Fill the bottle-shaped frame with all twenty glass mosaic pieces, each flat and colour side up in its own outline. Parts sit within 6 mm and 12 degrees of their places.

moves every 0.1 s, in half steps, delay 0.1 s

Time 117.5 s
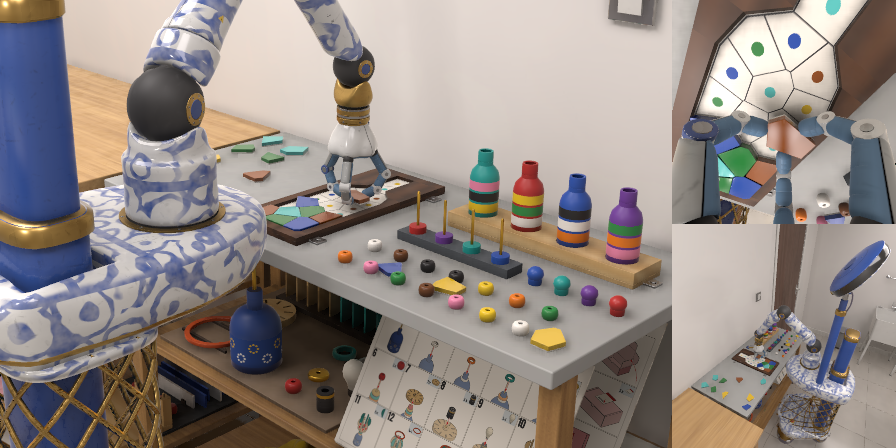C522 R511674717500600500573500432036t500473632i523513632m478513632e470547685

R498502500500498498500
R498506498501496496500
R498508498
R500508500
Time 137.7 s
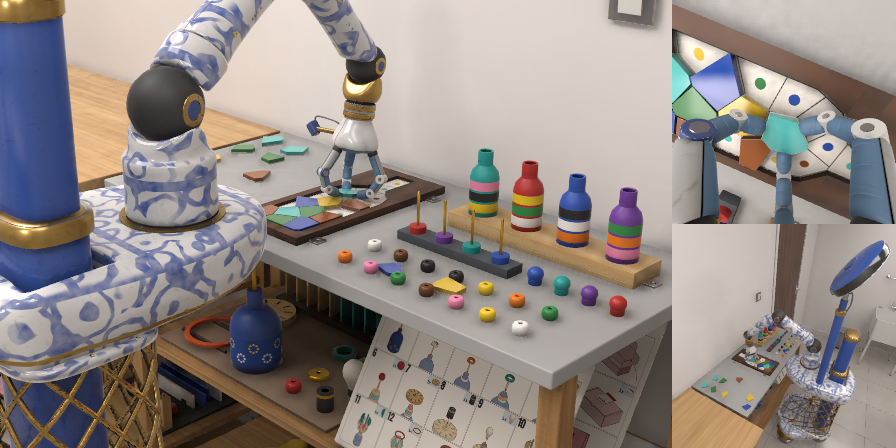C522 R509676729487598486582518554039t500470633i524513633m477513633e479559691

hold
Rt500501500i497499499m502499499
Rt500501500i499500500m501500500
Rt500499500i501501500m499501500
Rt500498500i502501500m499501500
Rt500497500m498501500
Rt500497500i503502500m496502500
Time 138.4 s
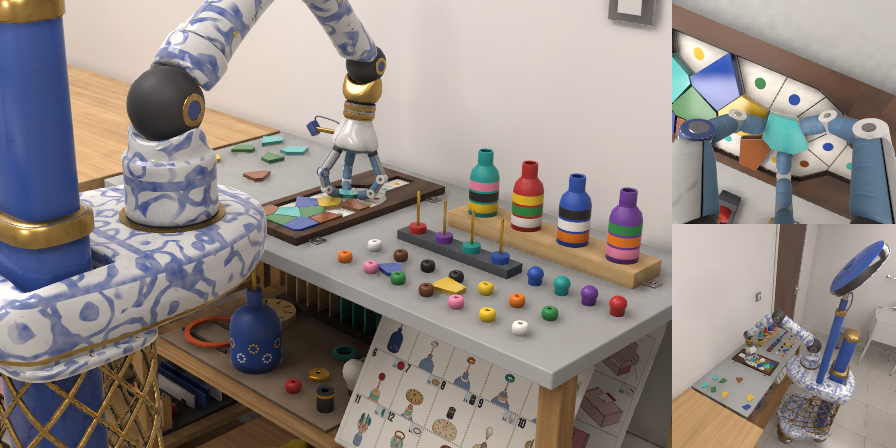C522 R509676729487598486582518554042t500469633i525514633m476514633e479559691

R501500494t500499500
R503500490
R503500490t500501499
R503498494
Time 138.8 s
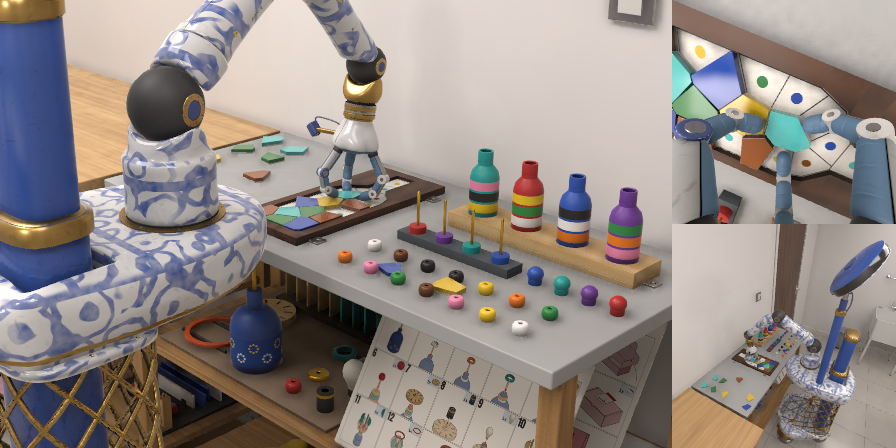C522 R509676728487598486582518554048t500467633i528515633m473516633e479559690

R500492498i500500499
R500484500
R500482500
R500482498
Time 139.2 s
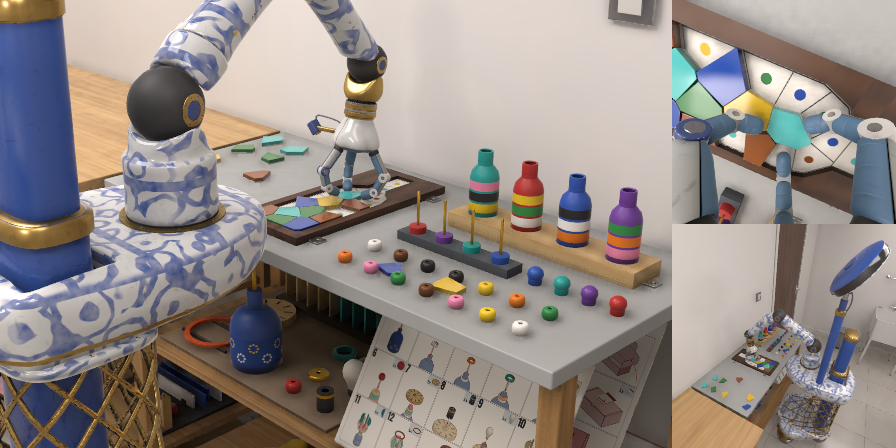C522 R509675727487598486582518554048t500468632i528515633m472516633e479558689

R499482490502504498500
R499482476505508495500
R495488443503520492500
R495494411501532492500
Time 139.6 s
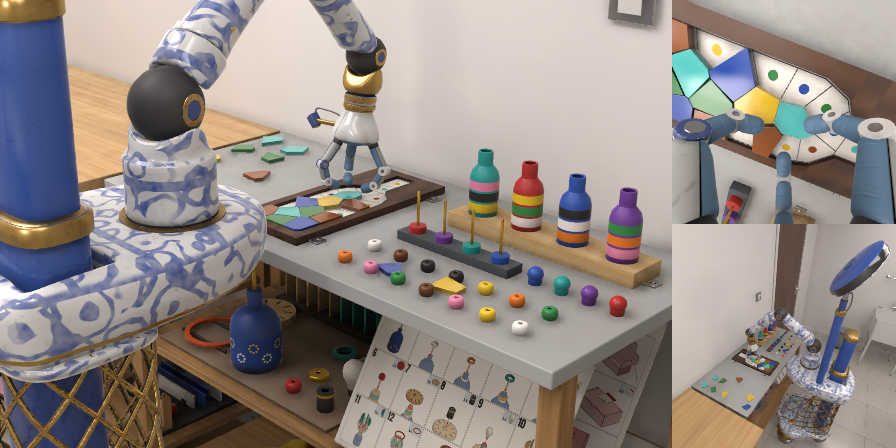C522 R509671725489599489584516552048t500468632i528515632m472516633e477553687

R496498387499540492500
R500500373499546494500
R506500372499548494500
R514498375499548494500
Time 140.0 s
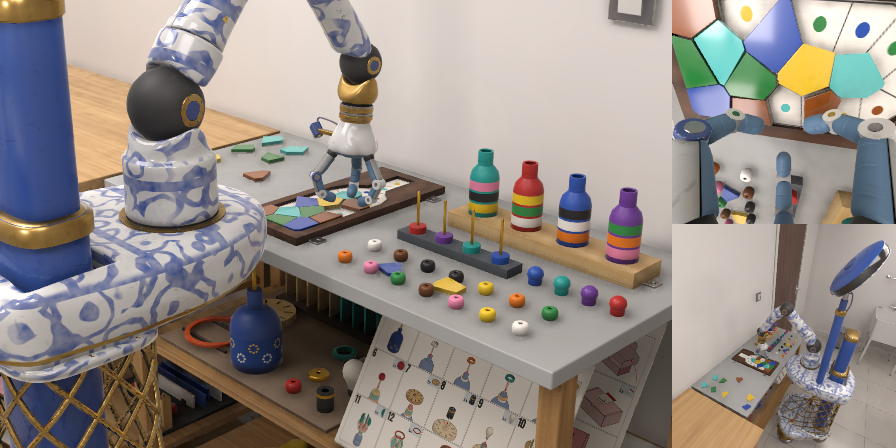C522 R508670702492599492596510527048t500468632i528515632m472516633e475543677

R522498378499548494500
R529500381499548494500
R541500386499548494500
R550502392501548494500
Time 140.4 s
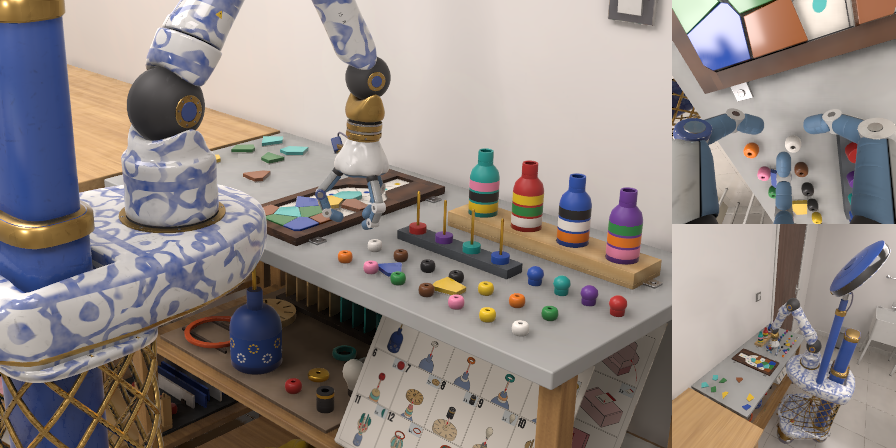C522 R513670676494600495599505491048t500468632i528516632m472516633e477537665

R560504393501546494500
R570506396501546496500
R579508401501548496500
R583510404501548494500
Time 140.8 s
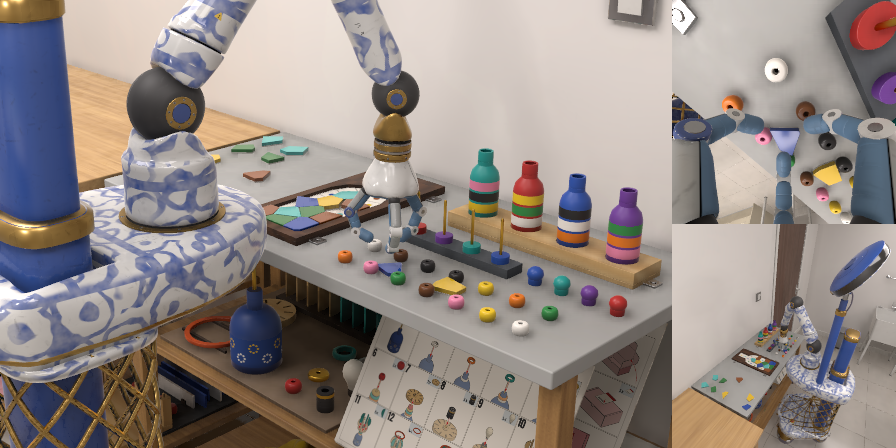C522 R525671652496600498590502457048t500468632i528515632m472516633e486538655

R582508412501544494500
R572508425502538496500
R551506450501526496500
R528504473500514498500
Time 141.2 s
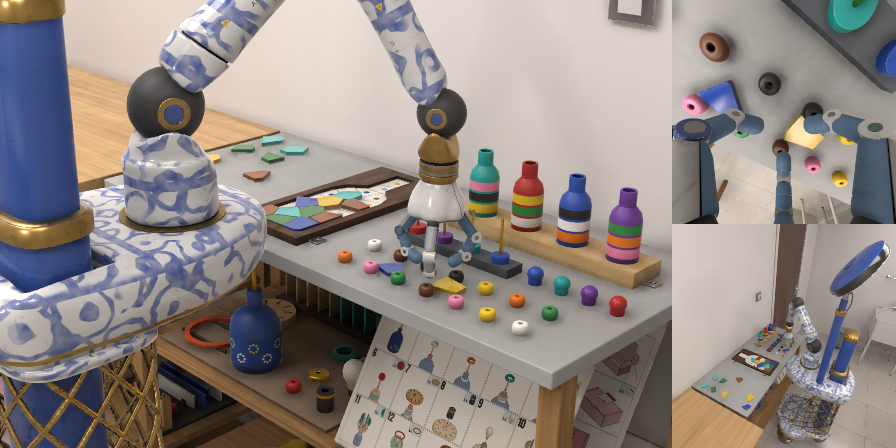C522 R542673634498600500572501430048t500468632i528515632m472516633e496544647

R511500491
hold
hold
hold
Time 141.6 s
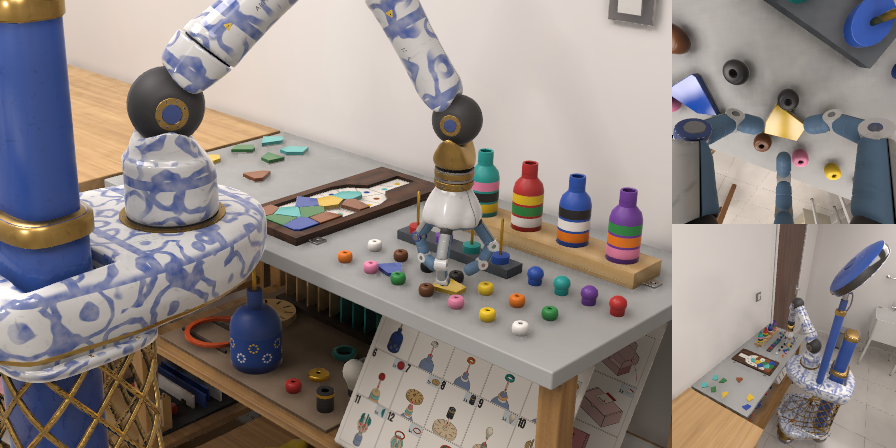C522 R545674630499600500567501426048t500468632i528515632m472516633e499546646

R500506500500500498500
R500514500498502498500
R498522500
R498526502
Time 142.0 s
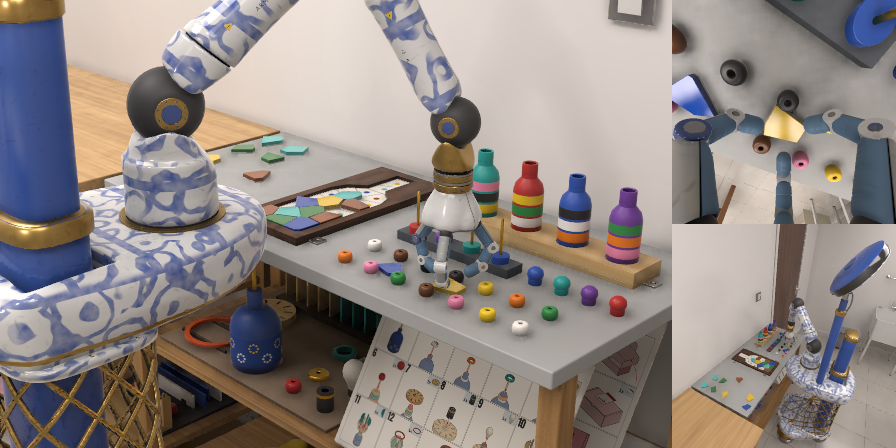C522 R546675630500600500567500425048t500468632i528515632m472516633e499547646

R500520500
R502512498
R500506500
hold
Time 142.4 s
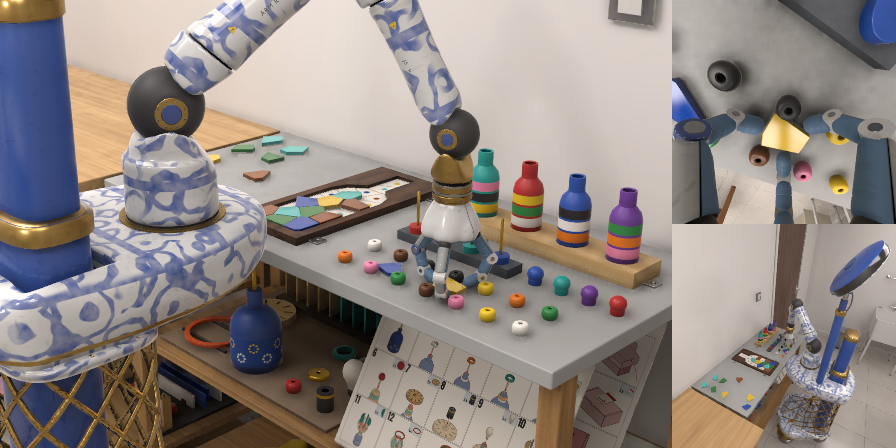C522 R545679630500600499566499425048t500468632i528515632m472516633e502549646

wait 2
R500500500t500502500i497499500m502499499
Rt500504500i496498500m504498499
Ri496498500
R500502500i496498500m504498500
